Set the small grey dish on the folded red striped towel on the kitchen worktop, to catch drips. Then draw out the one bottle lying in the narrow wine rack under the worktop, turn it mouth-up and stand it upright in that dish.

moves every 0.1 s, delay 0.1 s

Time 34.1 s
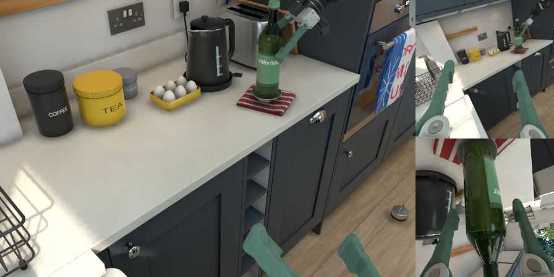C535 R541619540431568476533500406114e600507515 L522587330469507595587542526124e599610211

R508497503
R515494506
R522491508
R530488510
R535485512
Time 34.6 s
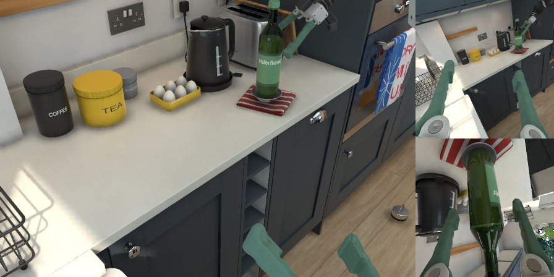C535 R550615544431568476533500406114e604506514 L522587330469507595587542526124e599610211

R537484513e522499501
R537485512e529498500
R532488511e530498499
R525491509e526499498
R517493506e520499498
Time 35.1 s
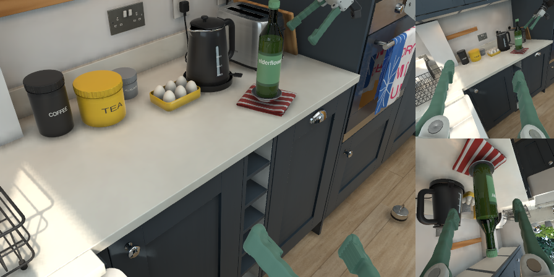C535 R568608550430568476533500406114e617505514 L522587330469507595587542526124e599610211

R511496504e513499498
R505498502
R502499501
hold
R500500500
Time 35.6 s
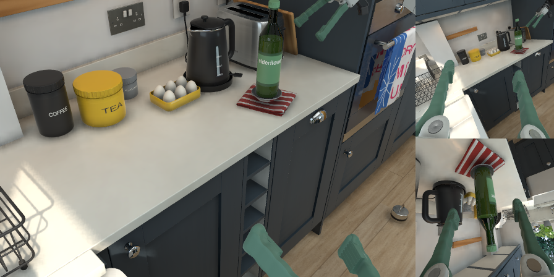C535 R572607551431568476533500406114e621505514 L522587330469507595587542526124e599610211

hold
hold
R499500501
hold
hold
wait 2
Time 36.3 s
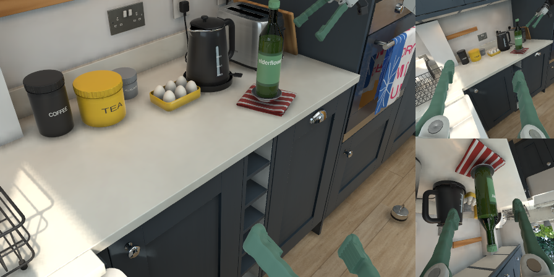C535 R571607551431568476533500406114e621505514 L522587330469507595587542526124e599610211

hold
hold
hold
hold
hold
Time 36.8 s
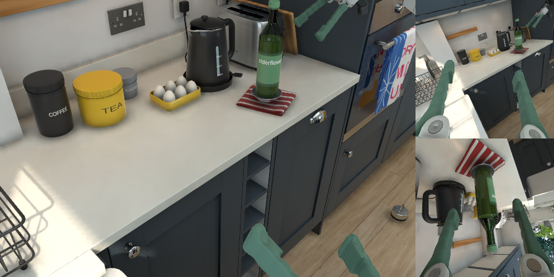C535 R571607551431568476533500406114e621505514 L522587330469507595587542526124e599610211

done
